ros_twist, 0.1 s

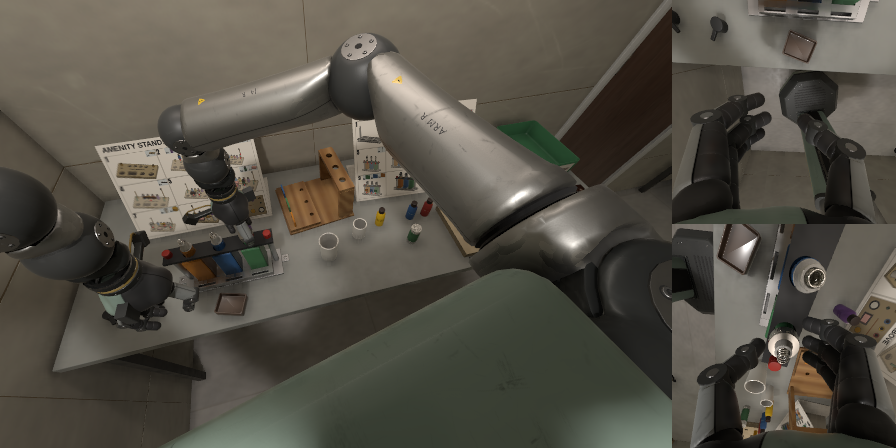R 552 20 177, -1 -1 -100, 99 16 -1, 43, tips 0 -31 145, 23 29 146, 0 29 146, -23 29 147. L 388 176 251, 1 0 -100, -22 -98 0, 30, tips 0 25 145, 23 -30 147, 0 -22 147, -23 -30 146. Base. Head -26 55. Camera 121 -30 743, 51 -25 -82, -43 -90 0

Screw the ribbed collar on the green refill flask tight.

right_twist: {linear: {x: -0.003, y: 0.000, z: 0.001}, angular: {x: -0.02, y: 0.00, z: 2.07}}
right_gripper: {position: 0.043}
right_thumb: {thumb_x: 0.000, thumb_y: 0.000, thumb_z: 0.000}
right_index: {index_x: 0.000, index_y: 0.000, index_z: 0.000}
right_middle: {middle_x: 0.000, middle_y: 0.000, middle_z: 0.000}
right_ring: {ring_x: 0.000, ring_y: 0.000, ring_z: 0.000}
left_twist: {linear: {x: 0.000, y: 0.000, z: 0.000}, angular: {x: 0.00, y: 0.00, z: 0.00}}
left_gripper: {position: 0.030}
left_thumb: {thumb_x: 0.000, thumb_y: 0.000, thumb_z: 0.000}
left_index: {index_x: 0.000, index_y: 0.000, index_z: 0.000}
left_middle: {middle_x: 0.000, middle_y: 0.000, middle_z: 0.000}
left_ring: {ring_x: 0.000, ring_y: 0.000, ring_z: 0.000}
cmd_vel: {linear: {x: 0.000, y: 0.000}, angular: {z: 0.00}}
head: {pan: 0.00, tilt: 0.00}
